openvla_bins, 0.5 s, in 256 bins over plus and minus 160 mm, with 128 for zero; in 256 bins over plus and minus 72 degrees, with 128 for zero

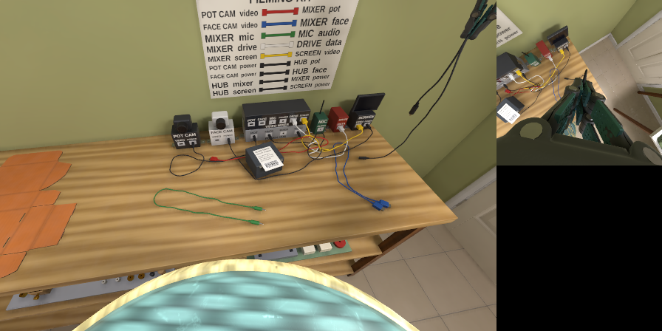R 514 -317 454, 21 45 87, 77 47 -43, 3. Base. Head 3 48. Camera 635, 0 -67 -75

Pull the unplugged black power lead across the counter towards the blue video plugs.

64 179 166 120 137 152 1 128 128 128 128 128
